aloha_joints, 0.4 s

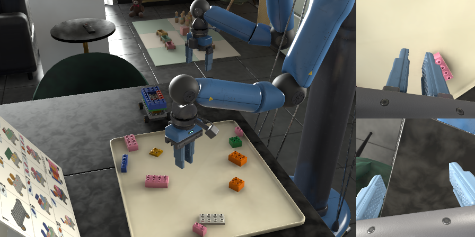R joints 29 -19 130 0 -111 -59, 283 -328 839, 1 -1 -100, -50 87 -1, 94. L joints 6 13 96 0 -108 -67, 507 260 833, 0 -1 -100, 88 48 0, 22. Torso joints 673. Base. Camera 747 1131 1542, -21 -82 -53, -97 26 -1
[0.106, 0.222, 1.670, 0.007, -1.893, -1.177, 0.24, 0.508, -0.324, 2.267, 0.001, -1.930, -1.025, 1.00, 0.673, 0.000, 0.000, 0.000]

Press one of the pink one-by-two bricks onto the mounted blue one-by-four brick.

[0.340, 0.301, 1.535, -0.003, -1.836, -1.283, 0.24, 0.507, -0.324, 2.267, 0.000, -1.930, -1.025, 1.00, 0.673, 0.000, 0.000, 0.000]
